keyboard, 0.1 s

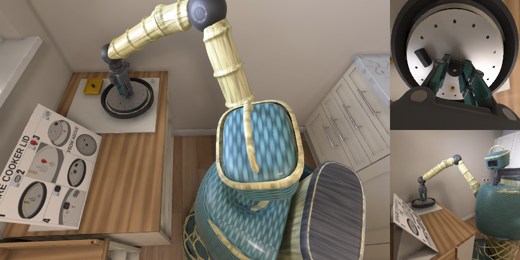R -353 778 748, 0 100 0, 80 0 -60, 30. Base. Camera 1672, 1 84 55, 100 -1 0

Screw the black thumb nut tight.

> x30
